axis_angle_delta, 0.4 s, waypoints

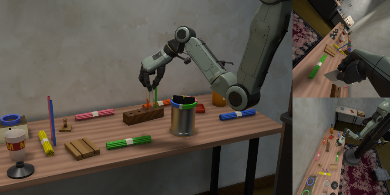R 563 122 261, 28 -11 -95, 43 90 2, 0, tips 19 49 149, 32 65 151, 8 66 150, -13 45 71. Camera -665 1116 814, 73 -58 -36, -62 -79 0

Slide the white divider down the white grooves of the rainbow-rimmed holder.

position: -3.2 -15.0 2.1; rotation: 0.08 0.04 -1.00 27.4; thumb: 0.1 1.5 -0.6; index: -0.2 -0.6 -0.2; middle: 0.0 -0.5 -0.3; ring: 0.0 0.0 0.0
